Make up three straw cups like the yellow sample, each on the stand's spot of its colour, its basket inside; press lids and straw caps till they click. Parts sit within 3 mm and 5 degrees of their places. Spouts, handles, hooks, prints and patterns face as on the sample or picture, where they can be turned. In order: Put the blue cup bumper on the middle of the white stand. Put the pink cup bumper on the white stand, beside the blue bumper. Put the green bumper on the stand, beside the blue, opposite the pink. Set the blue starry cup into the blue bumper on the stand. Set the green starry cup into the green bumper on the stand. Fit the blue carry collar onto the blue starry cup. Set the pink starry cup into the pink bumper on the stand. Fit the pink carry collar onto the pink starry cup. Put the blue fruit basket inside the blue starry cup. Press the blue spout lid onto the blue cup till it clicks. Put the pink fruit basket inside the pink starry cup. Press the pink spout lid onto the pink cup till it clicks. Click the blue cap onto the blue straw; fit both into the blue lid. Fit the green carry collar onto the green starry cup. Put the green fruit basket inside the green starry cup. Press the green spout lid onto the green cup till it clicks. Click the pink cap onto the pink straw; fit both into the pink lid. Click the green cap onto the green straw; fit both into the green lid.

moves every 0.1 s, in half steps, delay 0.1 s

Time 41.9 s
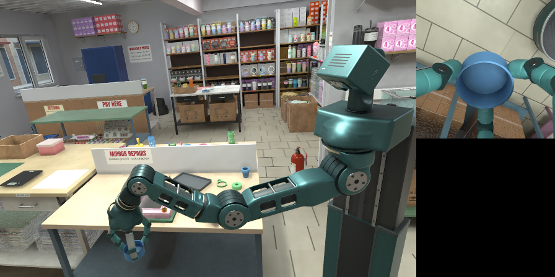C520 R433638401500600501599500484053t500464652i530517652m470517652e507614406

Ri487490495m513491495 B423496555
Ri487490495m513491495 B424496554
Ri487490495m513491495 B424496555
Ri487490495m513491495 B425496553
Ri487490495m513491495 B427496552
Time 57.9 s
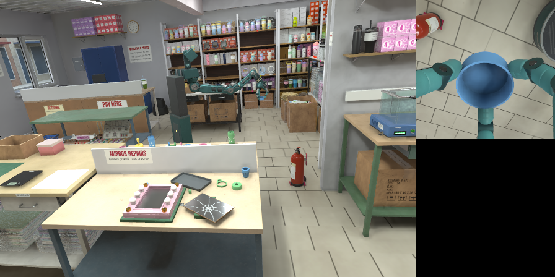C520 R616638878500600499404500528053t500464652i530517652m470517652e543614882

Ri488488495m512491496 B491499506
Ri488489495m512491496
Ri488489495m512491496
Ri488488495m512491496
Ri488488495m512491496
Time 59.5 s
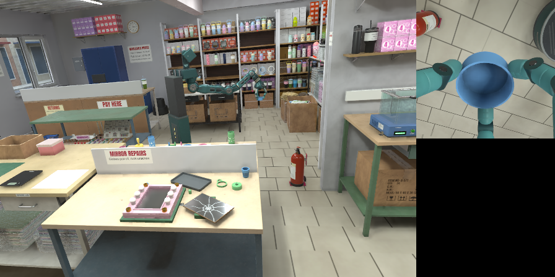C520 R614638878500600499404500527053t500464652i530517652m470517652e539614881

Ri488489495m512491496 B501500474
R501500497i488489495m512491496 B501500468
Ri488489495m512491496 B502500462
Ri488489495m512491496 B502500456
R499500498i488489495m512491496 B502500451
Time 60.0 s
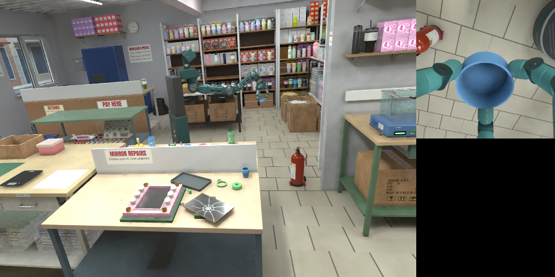C520 R614638858500600499407500538053t500464652i530517652m470517652e541614871

Ri488489495m512491496 B502500445
Ri488489495m512491496 B503500439
Ri488489495m512491496 B503500435
Ri488489495m512491496 B503500431
R500500500i488489495m512491496 B503500427
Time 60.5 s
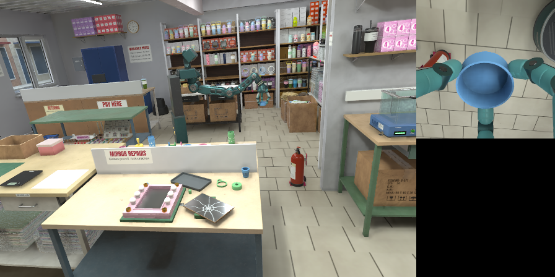C520 R609638821500600500418500557053t500464652i530517652m470517652e541614851

Ri488489495m512491496 B503500423
R499498498i488489495m512491496 B503500420
Ri488489495m512491496 B504500417
Ri488489495m512491496 B504499415
Ri488489495m512491496 B504499414
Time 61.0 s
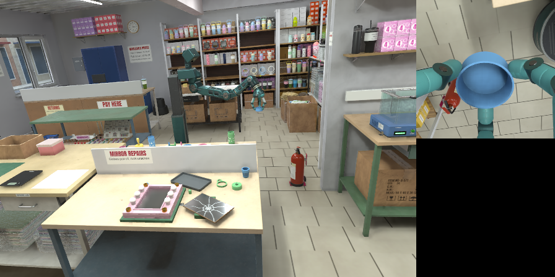C520 R590638774500600500437500578053t500464652i530517652m470517652e533613823

Ri488489495m512491496 B503499413
R498500501i488489495m512491496 B503499412
Ri488489495m512491496 B503499412
Ri488489495m512491496 B504499412
Ri488489495m512491496 B504499413
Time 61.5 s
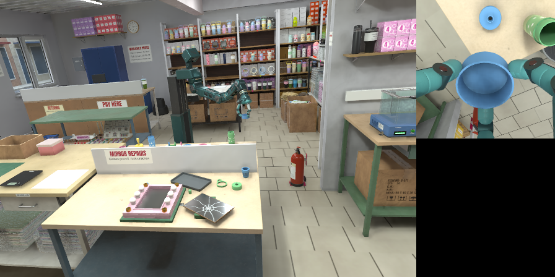C520 R555638732500600500465500594053t500464652i530517652m470517652e516614797

Ri488489495m512491496 B504499414
Ri488489495m512491496 B503499417
Ri488489495m512491496 B503499419
Ri488489495m512491496 B503499422
Ri488489495m512491496 B503499424
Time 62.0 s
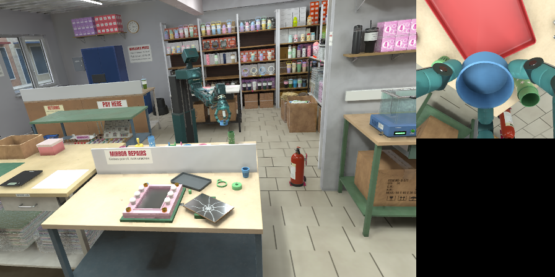C520 R510638704500600500495500600053t500464652i530517652m470517652e493614777

Ri488489495m512491496 B503499428
Ri488489495m512491496 B503499433
Ri488489495m512491496 B502499438
R503498501i488489495m512491496 B502499443
Ri488489495m512491496 B502499447
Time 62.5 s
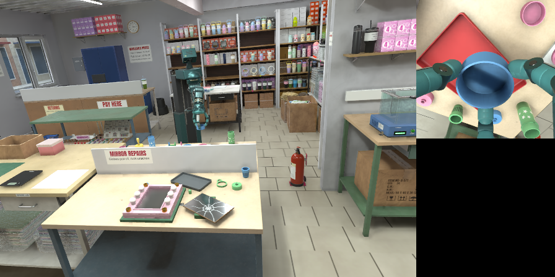C520 R469639692500600500520500598053t500464652i530517652m470517652e470614767

Ri488489495m512491496 B502499452
Ri488489495m512491496 B501499459
Ri488489495m512491496 B501499466
R503500501i488489495m512491496 B501499471
Ri488489495m512491496 B500499477
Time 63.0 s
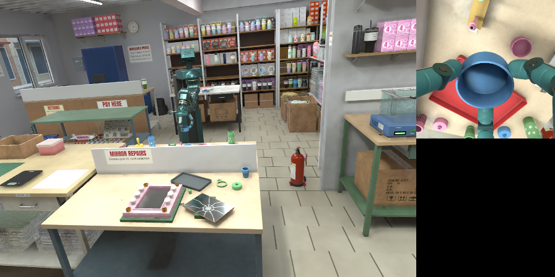C520 R443638690500600500535500594053t500464652i530517652m470517652e454614764

Ri488489495m512491496 B500499484
R503500501i488489495m512491496 B500499490
Ri488489495m512491496
Ri488489495m512491496
Ri488489495m512491496
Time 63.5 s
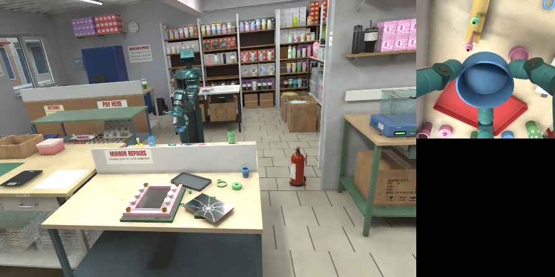C520 R436638690500600500539500592053t500464652i530517652m470517652e449614763

Ri488489495m512491496
R500498500i488489495m512491496
Ri488489495m512491496
Ri488489495m512491496
Ri488489495m512491496
Ri488489495m512491496
Ri488489495m512491496
R501500502i488489495m512491496 B500500500
R501510513i488489495m512491496
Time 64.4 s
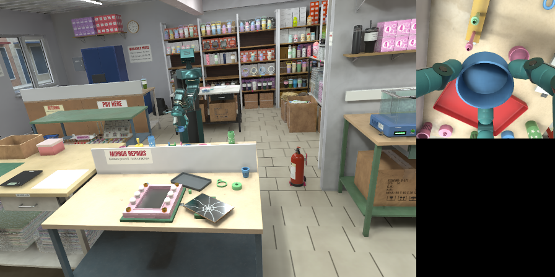C520 R436638690500600500539500592053t500464652i530517652m470517652e449614763

R499522530500502500500i488489495m512491496
R499540558500506500500i488489495m512491496
R499556582500508500500i488489495m512491496
R500570596502510499500i488489495m512491496
R501574603502510499500i488489495m512491496
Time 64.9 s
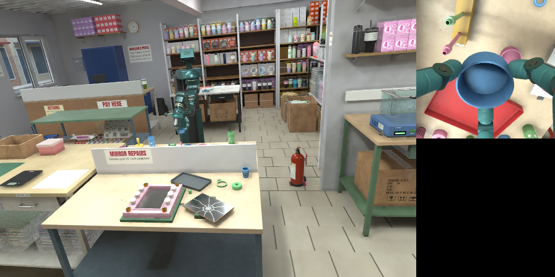C520 R436646701500600499542501591053t500464652i530517652m470517652e449630768

R500576607503510501500i488489495m512491496
R500576607503510501500i488489495m512491496
R500574605502510499500i488489495m512491496
R500576607502510499500t500512496i488489495m512491496
R498576608502510499500i488489495m512491496
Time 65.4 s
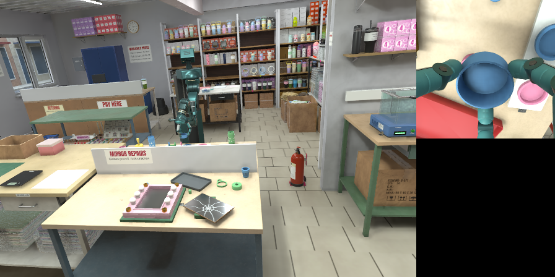C520 R436665728499600499550501587053t500464652i530517652m470517652e450658787

R500576605504512500500i488489495m512491496
R500574601504512500500t500511497i488489496m512491496
R500572594502510499500i488489496m512491496
R499562571500508500500i488489496m512491496
R500548545i488488495m512491496
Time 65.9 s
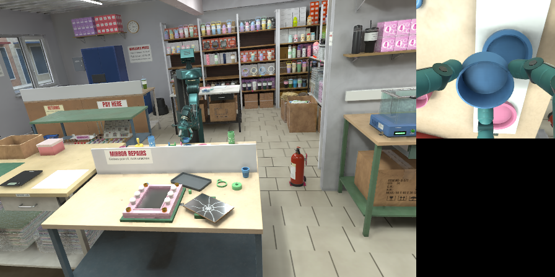C520 R436685755500600500558500581053t500464652i530517652m470517652e452676813

R499528520i488488495m512491496
Ri488488495m512491496
R500502500502500499500i488489495m512491496
Ri488489495m512491496
R500500500i488489495m512491496
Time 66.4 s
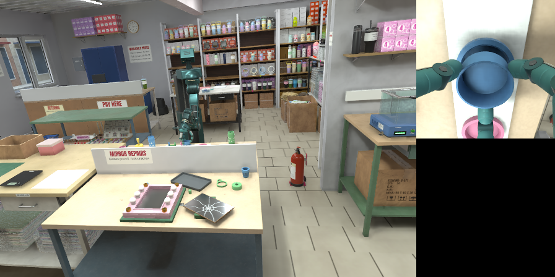C520 R436691761500600500560500580053t500464652i530517652m470517652e453679823

R500506500i488489495m512491496
R502512499i488489495m512491496
R502516499502502499500i488489495m512491496
R502516499i488489495m512491496
R500516500i488489495m512491496
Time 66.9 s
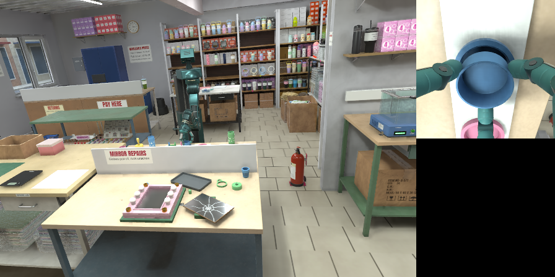C520 R436694761500600501560499580053t500464652i530517652m470517652e454680823

R500516500i488489495m512491496
R500516500i488489495m512491496
R500516500i488489495m512491496
R501512502i488489495m512491496
Ri488489495m512491496
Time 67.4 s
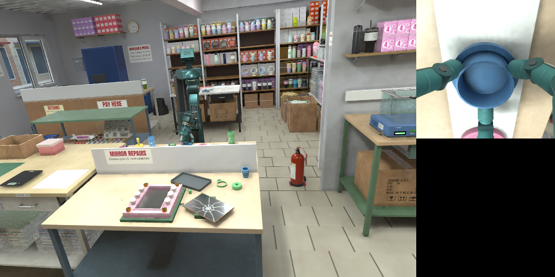C520 R436698761500600502560499580053t500464652i530517652m470517652e454680826

Ri488489495m512491496
R500504500i488489495m512491496
Rt500509497i490490496m510493497
R500502500t500504499i496496499m504497499
Rt500499500i501500500m499500500
Rt500499500
Rt500498500i501501500m498501500
Rt500498500i502501500m498501500
Rt500496500i504502500m495503500
Rt500494500i508504500m492505500
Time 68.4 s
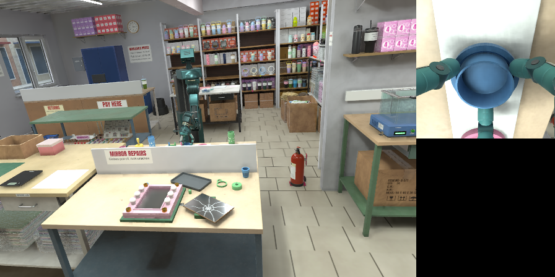C520 R436698761500600501560499580058t500461652i532519652m468518652e454680826

Rt500496501i508505500m491505501
R500498500i505503500
R501484497i501500500m499501500
R502466495m501499500
R508454482500498500500
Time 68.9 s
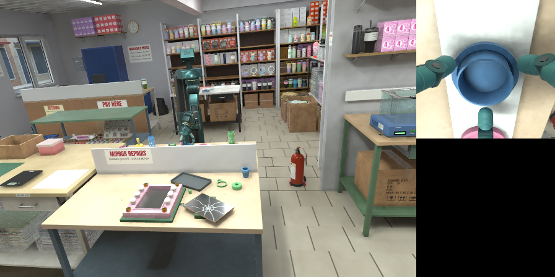C520 R436696761500600501560499580073t500456653i539523652m460523653e454680826

R514448463500496500500
R524458433500496500500
R533474406500496500500
R539490391498496501500
R540500386498496501500
